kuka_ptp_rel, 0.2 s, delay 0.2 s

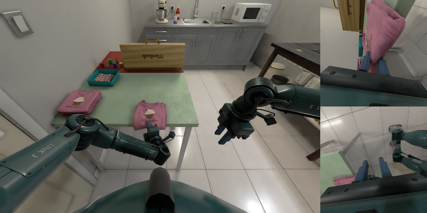R joints 90 64 -97 124 -90 77 -31, 371 -224 952, 0 14 -99, -100 0 0, 30. L joints 65 4 -123 79 -1 -97 35, 535 63 816, 92 32 -23, -24 1 -97, 19. Torso joints 416. Base. Head 0 43. Camera 112 0 1349, 73 0 -68, 0 -100 0

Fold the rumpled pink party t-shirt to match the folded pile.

L: PTP_REL {A1 0.17, A2 0.14, A3 0.11, A4 0.47, A5 0.04, A6 -0.25, A7 -0.13}
L: GRIP(9.1)
